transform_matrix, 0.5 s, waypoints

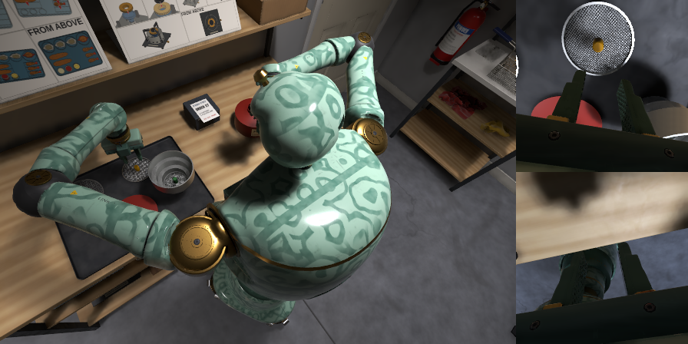R 342 -159 214, -1 0 -100, 0 -100 0, 36. L 531 261 111, -1 -1 -100, -29 -96 1, 37. Base. Camera -68 267 900, 35 -38 -86, -59 -80 11
right matrix: 1.000 0.000 -0.006 0.342 0.000 -1.000 -0.003 -0.159 -0.006 0.003 -1.000 0.214; gripper: 0.036
left matrix: 0.957 -0.288 -0.014 0.531 -0.288 -0.958 -0.010 0.261 -0.011 0.014 -1.000 0.111; gripper: 0.037
base: 0.000 0.000 0.000

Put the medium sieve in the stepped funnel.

right matrix: 1.000 0.001 -0.006 0.342 0.001 -1.000 -0.003 -0.159 -0.006 0.003 -1.000 0.214
left matrix: 0.940 -0.341 0.001 0.537 -0.341 -0.940 -0.004 0.266 0.002 0.004 -1.000 0.075; gripper: 0.040
